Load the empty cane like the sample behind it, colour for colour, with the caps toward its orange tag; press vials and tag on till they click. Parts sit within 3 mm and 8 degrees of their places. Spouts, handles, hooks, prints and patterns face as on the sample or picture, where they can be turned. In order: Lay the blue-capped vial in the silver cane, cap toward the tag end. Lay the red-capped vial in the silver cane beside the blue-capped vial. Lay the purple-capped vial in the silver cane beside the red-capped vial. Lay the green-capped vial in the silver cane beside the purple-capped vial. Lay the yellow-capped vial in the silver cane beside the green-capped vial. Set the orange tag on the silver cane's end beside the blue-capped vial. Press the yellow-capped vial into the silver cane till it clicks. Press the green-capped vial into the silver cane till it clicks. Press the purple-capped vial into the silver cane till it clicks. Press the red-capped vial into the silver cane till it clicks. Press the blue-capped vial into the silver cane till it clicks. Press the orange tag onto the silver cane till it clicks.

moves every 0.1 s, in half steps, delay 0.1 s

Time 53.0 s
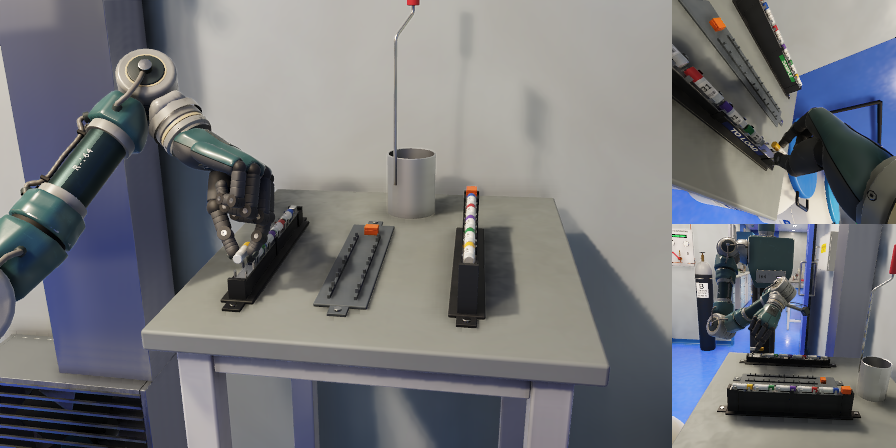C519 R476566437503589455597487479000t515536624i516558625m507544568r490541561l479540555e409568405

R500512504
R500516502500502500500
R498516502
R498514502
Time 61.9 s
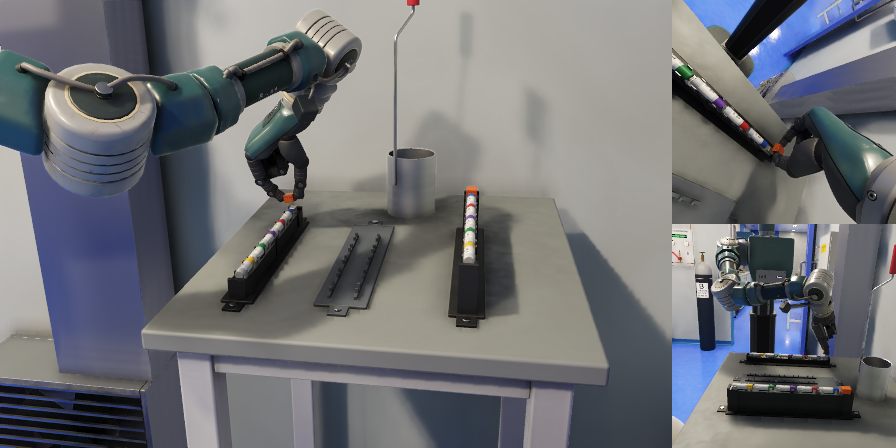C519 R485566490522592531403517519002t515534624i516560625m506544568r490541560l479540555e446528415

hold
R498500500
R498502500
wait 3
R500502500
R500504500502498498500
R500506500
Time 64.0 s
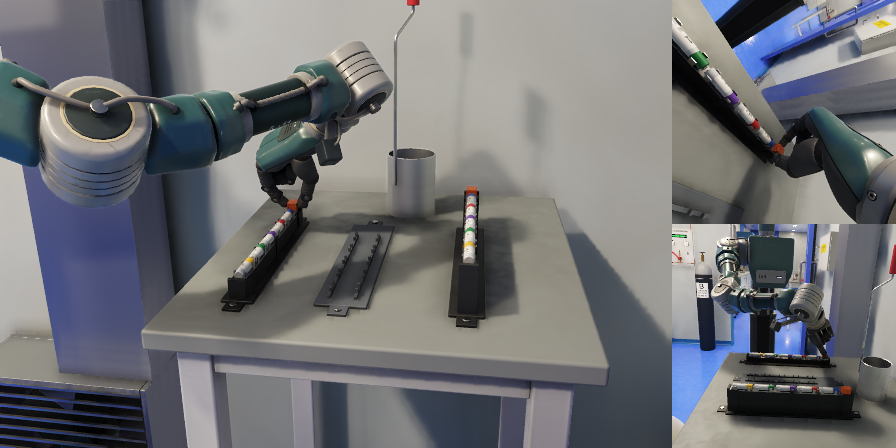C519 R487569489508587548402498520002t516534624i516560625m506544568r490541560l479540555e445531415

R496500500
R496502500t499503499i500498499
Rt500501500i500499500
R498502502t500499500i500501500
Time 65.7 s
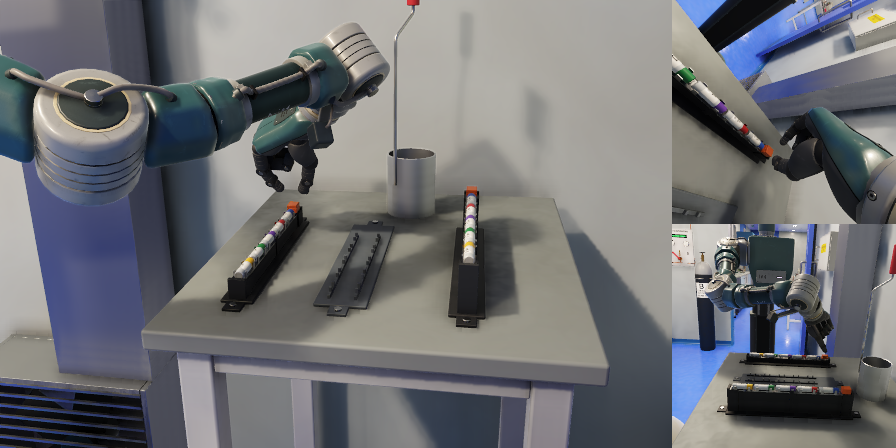C519 R486561487511587548404496528009t515530624i515565625m507543573r491540566l479540559e445529406

R489484464506534508500
R487492460506536508500
R485498456506536508500e463540439
R485500456504536508500
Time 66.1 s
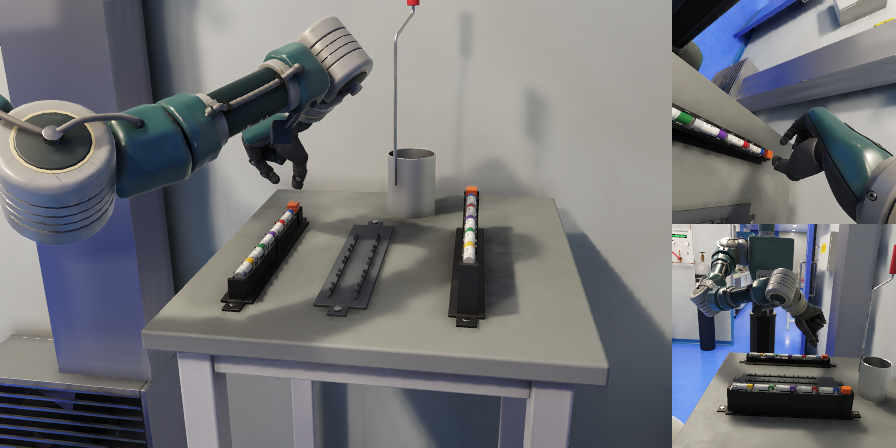C519 R485558478518586547415490551009t515530624i515565625m507543574r491540566l478539560e439536393

R485500456504536508500
R487500456506536508500
R487500454506536508500
R487500454506536508500
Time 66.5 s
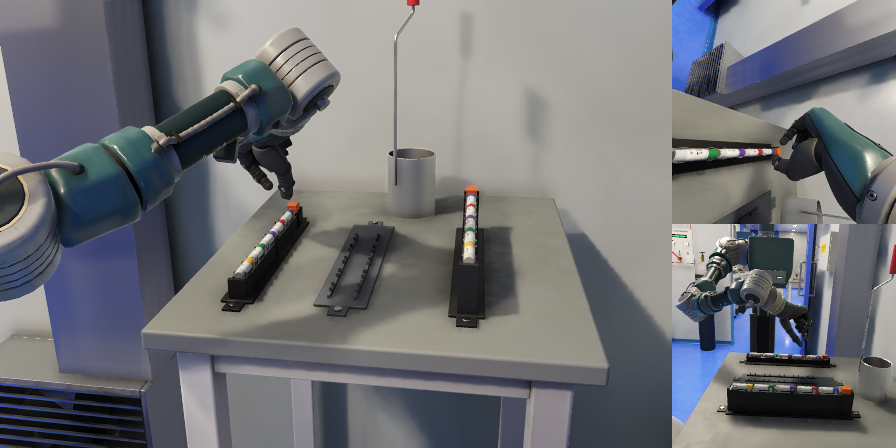C519 R482558468525586545432483571009t515530624i515565625m507543574r491540566l478539560e429542380

R487500456504536508500
R487500458504536508500
R487500458506534508500
R487500456506534508500
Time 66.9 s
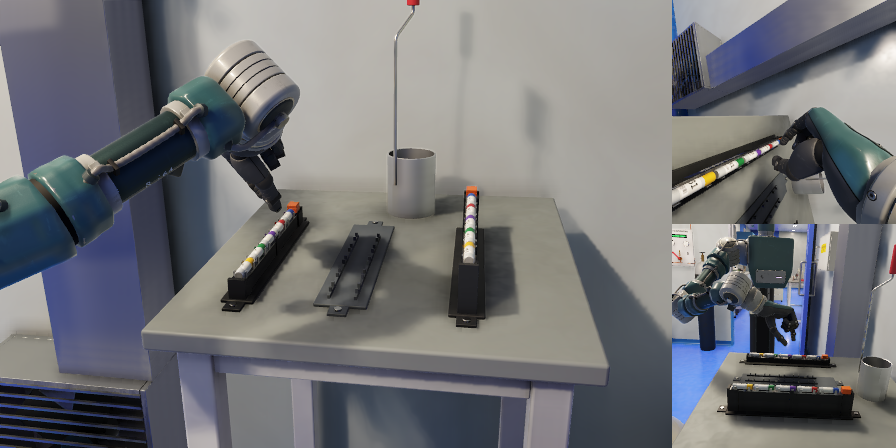C519 R480558458531586540454476586009t515530624i515565625m507543574r491540566l478539560e419545369

R489500454504536506500
R487502456504536506500
R487506456504536508500
R489508458506536508500
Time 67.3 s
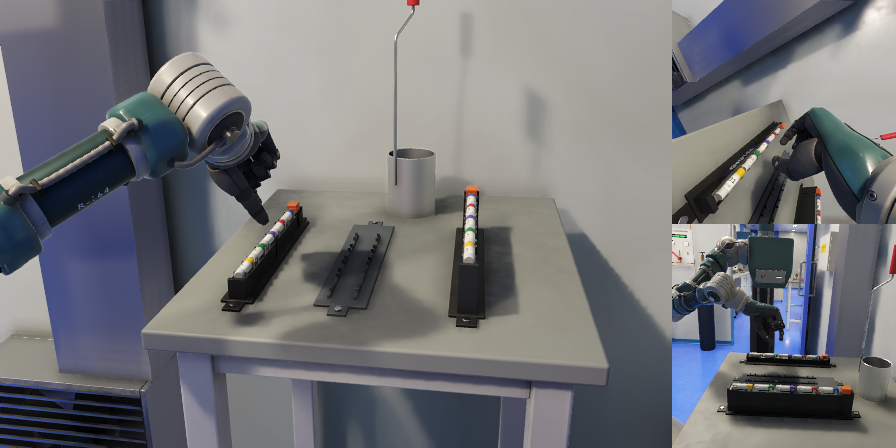C519 R478558447536587535479471593009t515530624i515565625m507543574r491540566l478539560e408546359

R489508460506536508500
R489508464504536508500
R491506472504532506500
R493506478504528506500
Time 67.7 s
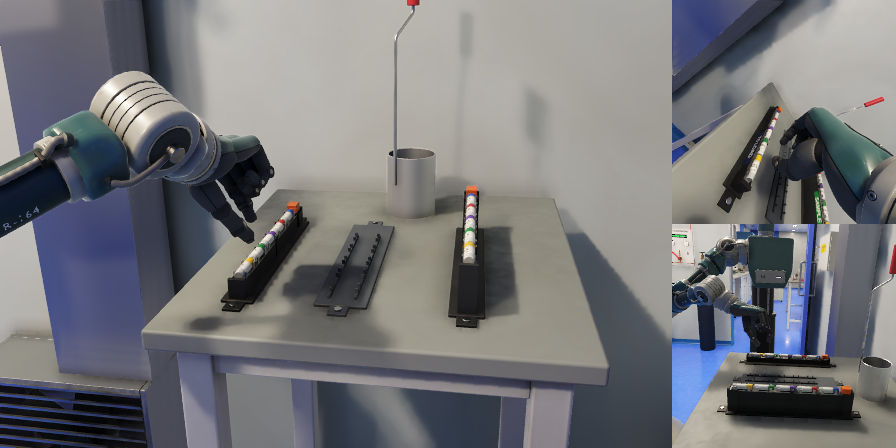C519 R477560438538588528506467594009t515530624i515565625m507543574r491540566l478539560e397546352

R496506486502520504500
R496504492500512502500
hold
R498500500500502500500
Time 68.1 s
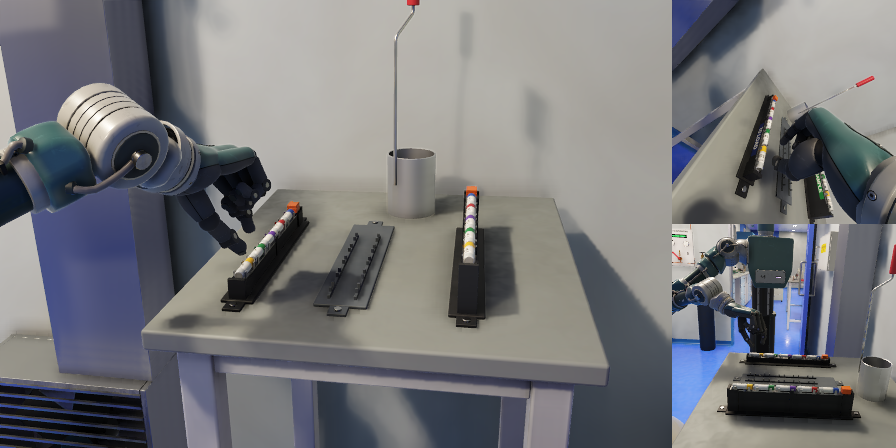C519 R476561435539589524519466592009t515530624i515565625m507543574r491540566l478539560e394545350

hold
hold
hold
Rt514505500i500508501m499500505r500500501
Rt538523492i500536498m498511532r499500517l501499504
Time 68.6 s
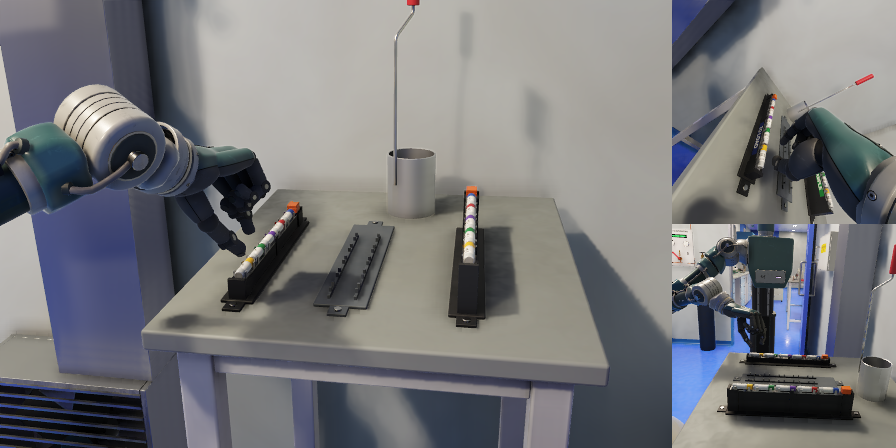C519 R476562435539589524520466592009t518530625i515566625m506543575r491540566l478539560e394545350

Rt548541477i507564484m496554551r495526548l497508529
Rt535554462i507561477m497598529r492578546l487543544
Rt504555456i509541475m500597494r493598515l477575525
Rt489537470i507518484r497577484l484571499
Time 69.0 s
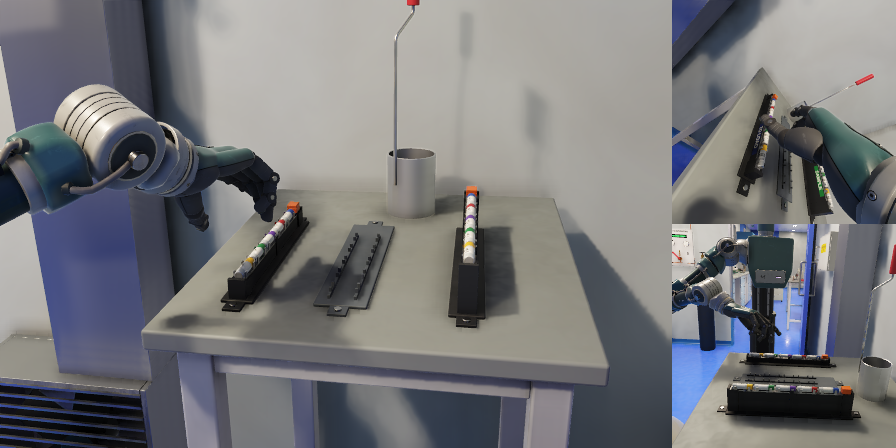C519 R476562435539589524520466592033t570586587i522635605m503634619r483610619l465578605e394545350

Rt491515487i504504496m502511492r501525487l494538487
Rt500499501i499493508m500493505r501503497l500514490
Rt499486510i492461526m499457520r501476514l501498501
Rt489473514i491430527m500414501r503433511l507461513
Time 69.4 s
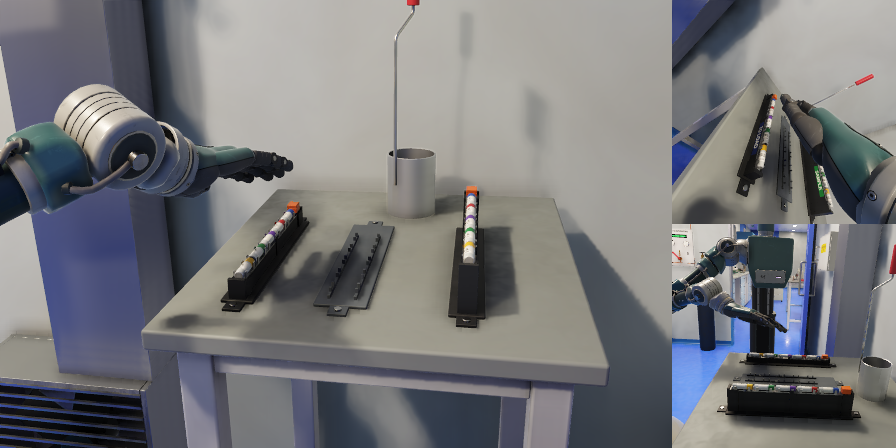C519 R476562435539589524520466592019t560598579i523630611m504635617r484632608l459618591e394545350

Rt476461509i494425516m502409465r506409477l515427496
Rt467456496i499447500m503442449r506430452l516431467
Rt474468492m502482464r503471453l504462458
Rt485483495i501490497r501496478l505491473
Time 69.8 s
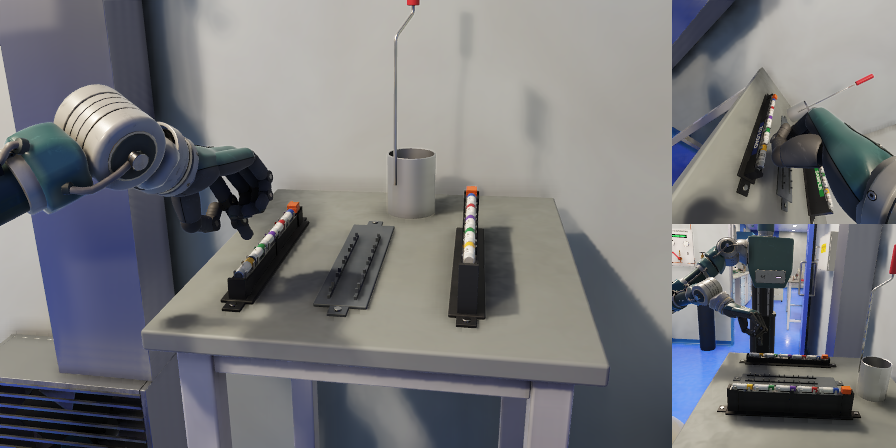C519 R476562435539589524520466592000t528551583i517552626m506544577r490540574l474538569e394545350

Rt494496497i501493498r500500492l504500491
R498500504t498497499i500496499m500500499l502500497
R498506504i500498500
R498514504i500501500
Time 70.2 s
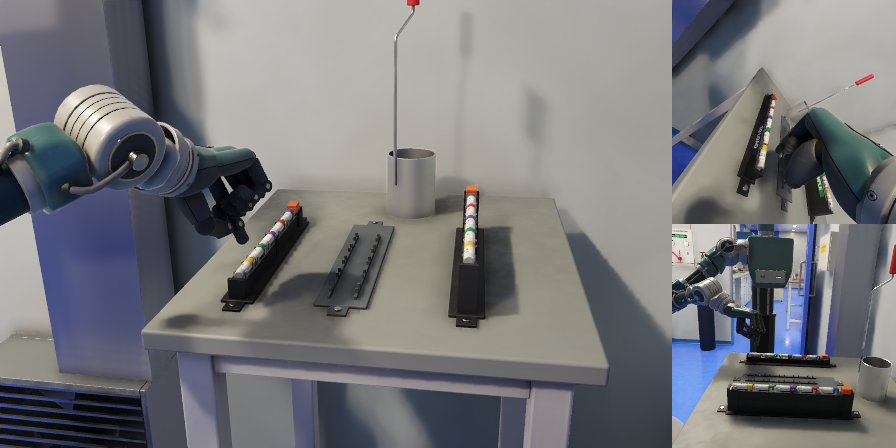C519 R476562435539589524520466592000t522545581i517547624m506544575r490540566l478538560e393546351

R498522504i500501500
R498526504
R498526502i500502501
R498526502i500502501
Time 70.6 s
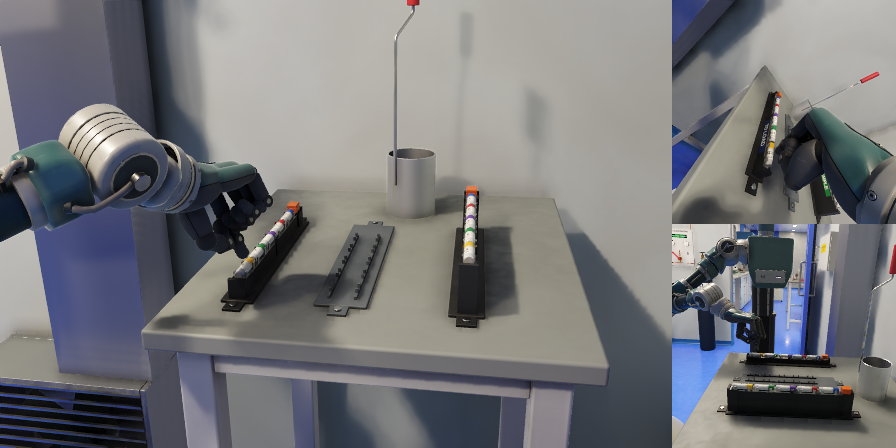C519 R476567435539589524520466592000t521544581i518546624m506544575r490540566l478538560e392547351

R498534502
R496548502
R498550502
R500546504
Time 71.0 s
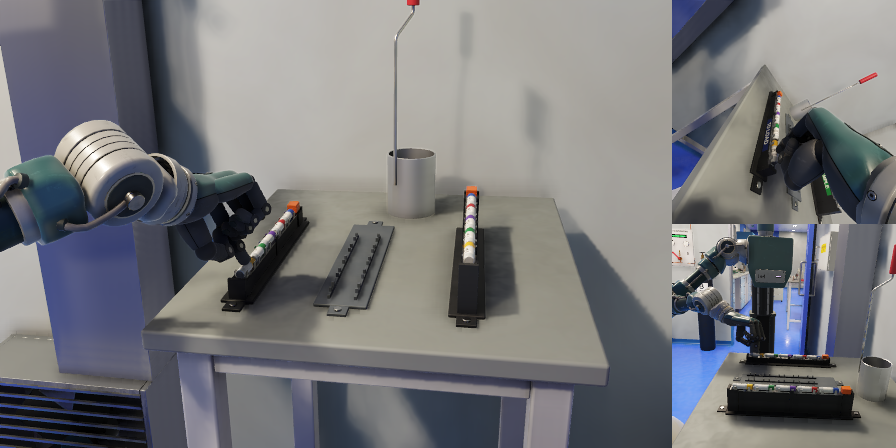C519 R476568435542587526519464591000t521544581i517549625m506544575r490540566l478538560e391548351

R500524506i500499500
R500502506
R502492508
R500484512i500499500
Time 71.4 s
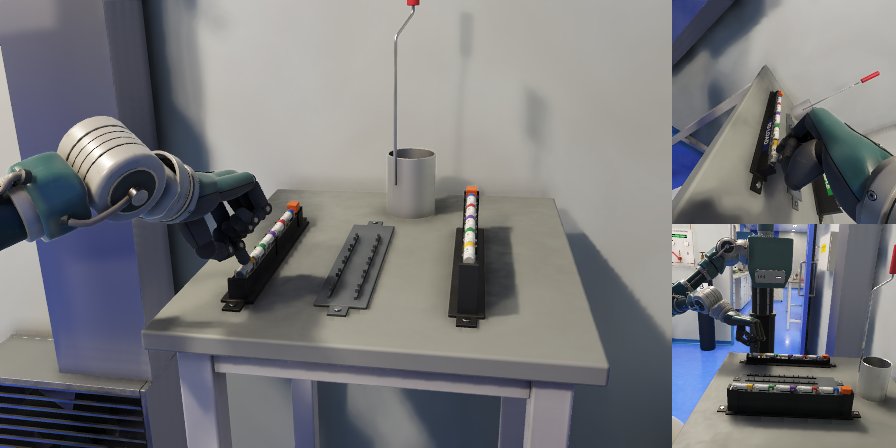C519 R476568435539589524520466592000t521544581i517547624m506544575r490540566l478538560e392547351

R501480526
R503484542
R507496550
R507508546
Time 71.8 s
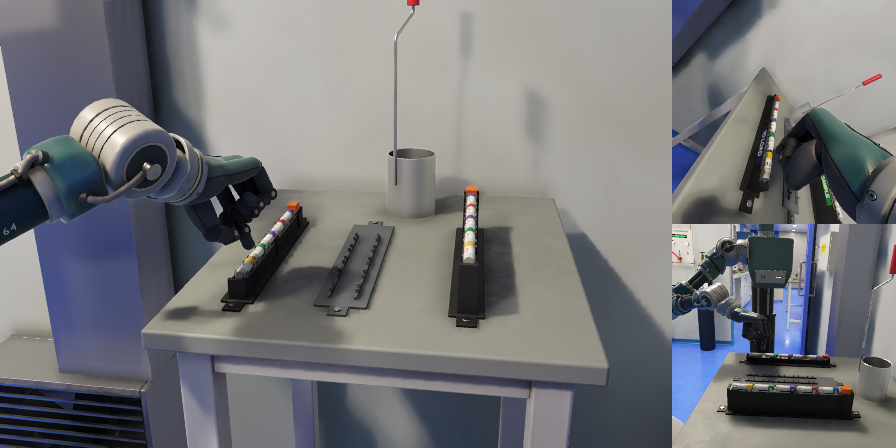C519 R478565443539589524520466592000t521544581i517547624m506544575r490540566l478538560e397550356

R505518530
R500524514
R498536504
R496550502
